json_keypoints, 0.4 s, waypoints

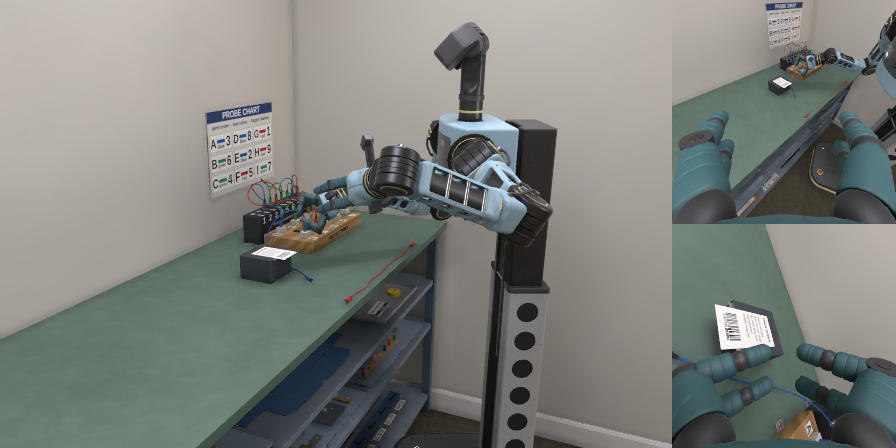R 521 -172 164, 90 23 -37, 43 -50 75, 21, tips 18 -18 109, 19 19 109, -19 19 109, -19 -18 109. L 362 462 392, 31 -86 -41, -94 -34 0, 112, tips 19 66 131, 19 -66 131, -19 -66 131, -19 66 131. Base. Camera 377 1643 685, 1 -96 -28, -100 -1 0
{"right": {"points": [412.4, -199.0, 208.4, 511.8, -161.8, 148.8, 529.4, -181.9, 179.3], "thumb": [18.5, -18.1, 108.9], "index": [18.6, 18.7, 109.3], "middle": [-18.6, 18.6, 109.0], "ring": [-18.6, -18.5, 109.2]}, "left": {"points": [323.9, 564.6, 440.2, 299.8, 439.0, 391.4, 423.5, 484.1, 391.8], "thumb": [18.6, 66.1, 131.1], "index": [18.6, -66.1, 131.1], "middle": [-18.6, -66.1, 131.1], "ring": [-18.6, 66.1, 131.0]}, "base": [0.0, 0.0, 0.000]}

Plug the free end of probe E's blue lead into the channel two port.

{"right": {"points": [429.1, -137.6, 197.5, 502.6, -101.8, 107.3, 520.8, -83.1, 138.8], "thumb": [18.5, -18.6, 108.8], "index": [18.6, 19.6, 109.5], "middle": [-18.6, 18.7, 109.0], "ring": [-18.6, -19.1, 109.2]}, "left": {"points": [323.9, 564.7, 440.1, 299.8, 439.2, 391.2, 423.5, 484.2, 391.7], "thumb": [18.6, 66.1, 131.0]}, "base": [0.1, 0.0, 0.000]}
